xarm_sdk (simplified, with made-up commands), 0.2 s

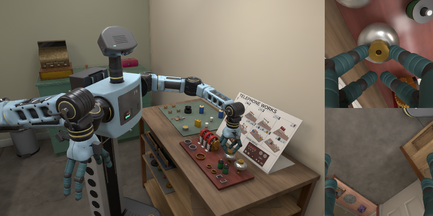R 250 -460 311, -1 1 -100, 0 100 1, 112, tips 19 -66 131, 19 66 131, -19 66 131, -19 -66 131. L 580 161 85, 0 0 -100, -92 -40 0, 20, tips 19 18 131, 19 -18 131, -19 -9 128, -19 10 128. Base. Camera 624 -822 735, -35 84 -41, 92 38 -1
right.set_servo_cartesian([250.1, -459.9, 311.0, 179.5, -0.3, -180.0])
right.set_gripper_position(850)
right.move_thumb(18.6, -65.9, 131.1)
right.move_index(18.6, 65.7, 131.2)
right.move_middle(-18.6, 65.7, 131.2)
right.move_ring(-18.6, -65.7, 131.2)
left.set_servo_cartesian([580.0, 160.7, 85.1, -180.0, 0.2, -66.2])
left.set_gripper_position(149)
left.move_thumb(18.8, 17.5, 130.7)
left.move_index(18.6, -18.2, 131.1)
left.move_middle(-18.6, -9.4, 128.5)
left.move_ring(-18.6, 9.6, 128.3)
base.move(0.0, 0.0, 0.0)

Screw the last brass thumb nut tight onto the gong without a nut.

right.set_servo_cartesian([250.1, -460.1, 310.9, 179.6, -0.2, -180.0])
right.move_thumb(18.6, -65.8, 131.2)
left.set_servo_cartesian([590.0, 162.0, 84.6, -180.0, 0.3, -96.5])
left.set_gripper_position(32)
left.move_thumb(18.6, 10.9, 128.7)
left.move_index(18.6, -8.3, 128.0)
left.move_middle(-18.6, -8.4, 127.5)
left.move_ring(-18.6, 8.6, 127.3)
